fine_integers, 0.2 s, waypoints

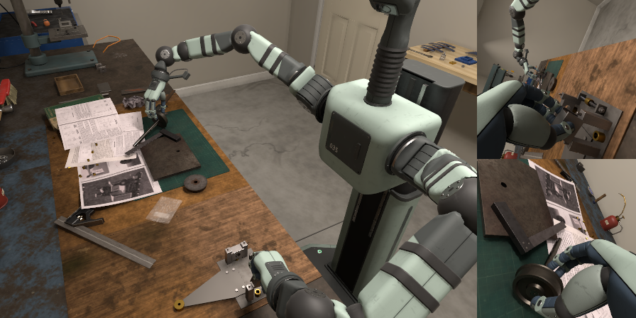R 504 -542 963, 0 0 -100, 81 59 0, 36, tips 13 15 105, 20 64 106, 5 63 105, -8 34 55. L 503 206 967, 14 -38 -91, 28 90 -33, 8, tips 16 -34 104, 18 -56 105, 2 -53 102, -9 -33 55. Base. Camera 711 519 1544, -36 -71 -60, -90 45 0
50409,-54217,96271,14190,28008,-51,3595,1290,1489,10482,1992,6358,10551,532,6331,10541,-831,3414,5548,50271,20623,96707,3796,28759,-5434,830,1602,-3355,10366,1769,-5590,10469,214,-5300,10208,-873,-3336,5534,0,0,0

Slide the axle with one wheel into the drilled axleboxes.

50392,-54270,96243,14191,28010,-43,3600,1282,1448,10483,1989,6393,10548,528,6351,10546,-830,3422,5549,50048,20525,96672,3815,29197,-4471,0,1776,-5919,9056,1794,-4124,9974,362,-4099,9579,-871,-3337,5525,-1,3,4
